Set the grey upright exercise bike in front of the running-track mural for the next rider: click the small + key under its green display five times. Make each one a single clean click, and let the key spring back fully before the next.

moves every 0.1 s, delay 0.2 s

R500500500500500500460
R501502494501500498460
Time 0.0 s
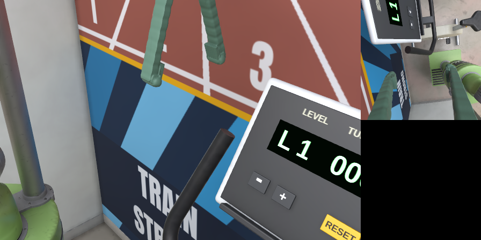C530 R503580429500600500424500434140e412527418

R503504485504500496460
R505507473507500493500
R509510463508500490460
R510512459509500488460
R511512459509500488460
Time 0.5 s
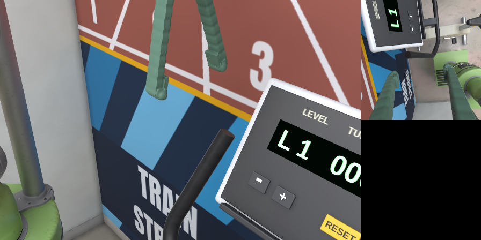C530 R505584418509599509425513435119e404526415

R511512459508501488460
R512513460508501488460
R512513460509500488460
R513514460509500488460
R515516461508501489460
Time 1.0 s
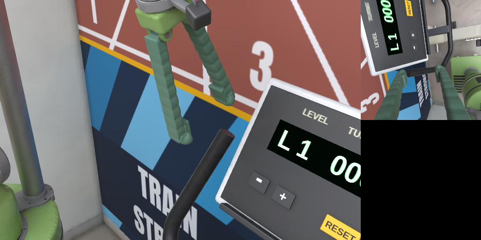C530 R512590396531591528431542440075e399525412

R516517463508501489460
R518519465508501488460
R520521466508501488460
R523521474508501489462
R524522485508500490500
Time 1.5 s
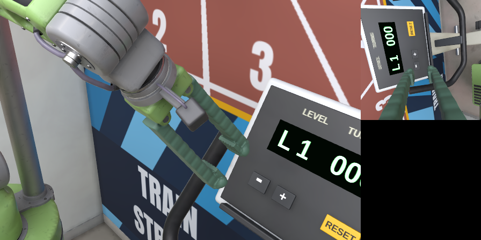C530 R521600376549576543443565450030e407527402

R522519495506500492500
R517514502504501494500
R509508505502501496500
R503503503501501498500
hold
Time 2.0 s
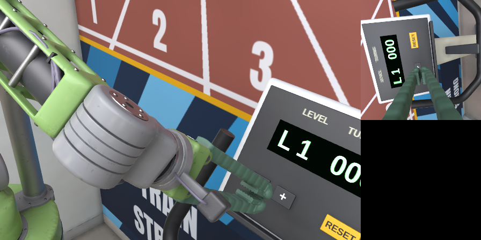C530 R531609373558564551452577458000e415530394

hold
R500500501
R504505505
R509512509
R516520515
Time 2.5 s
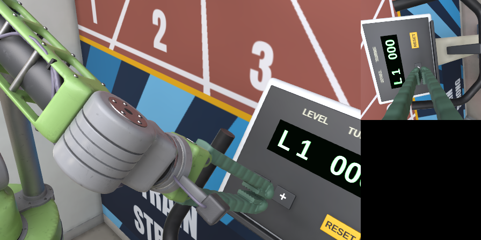C530 R532610374559563551452578459000e415530394

R521524520
R519520518
R513513512
R508507507
R507505506
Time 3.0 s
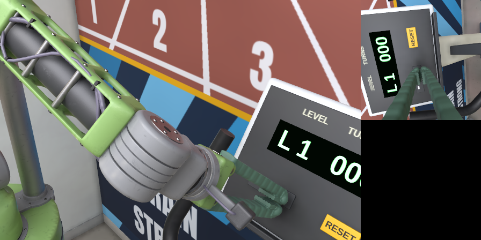C530 R541620382558563551452577459000e420532394

R507505505
R505504504
R498499499
R494495495
R496497497
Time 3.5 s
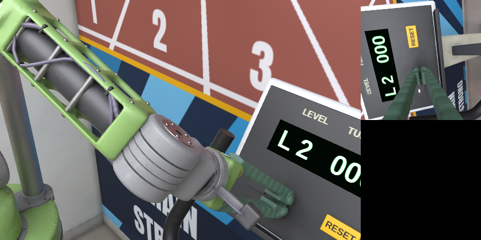C530 R543621384559563551452578459000e422532394

R502502502
R506506505
R506505504
R498498498
R494495495
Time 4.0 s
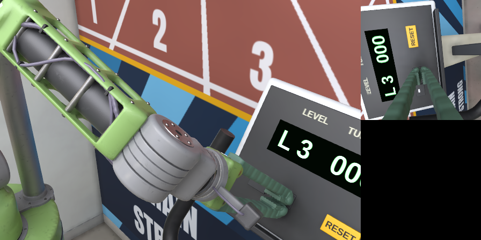C530 R543622384559563551452578459000e422532394

R497497497
R502502502
R506505505
R506505505
R498498498
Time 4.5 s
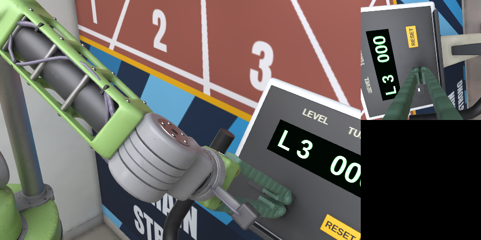C530 R543622384559563551452578459000e422532394

R494495495
R497497497
R502502502
R506505505
R506504505
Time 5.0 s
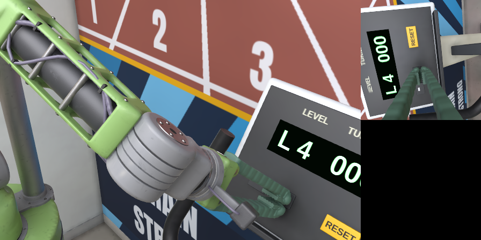C530 R542621384559563551452578459000e421532394

R498498498
R492493493
R493494494
hold
hold
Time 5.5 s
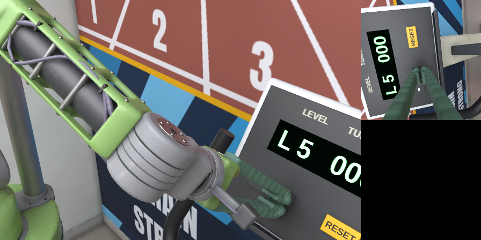C530 R541620383559563551452578459000e420532394

hold
R503502503
R505505505
R508507506
R506505505
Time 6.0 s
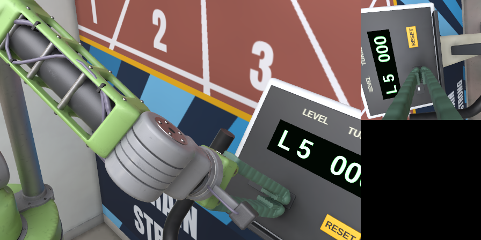C530 R542621384559563551452578459000e421532394

R498498498
R492493494
R492494494
R496497497
hold
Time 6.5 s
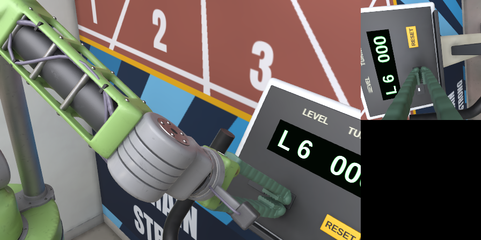C530 R541620383559563551452578459000e420532394

hold
R492493493500500500540
R482486485500500500540
R474479478500500500540
R470475474500500500540
